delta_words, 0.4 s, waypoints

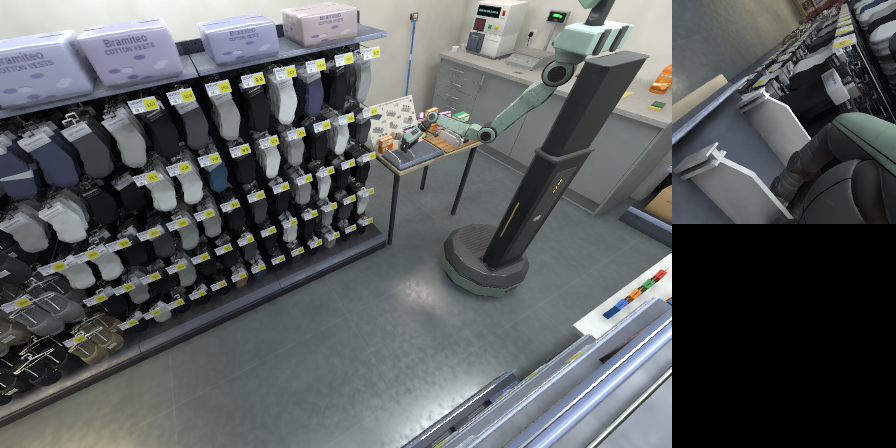R 422 1036 1716, -19 94 29, -89 -4 -45, 2, tips 19 45 148, 31 66 150, 7 66 149, -14 52 67. Base. Camera 1900, -5 71 70, 100 6 0

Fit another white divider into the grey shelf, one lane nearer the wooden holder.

R up 3 tipaway 0 open 13t500494500i500508500m501508500r500498505 B500500500
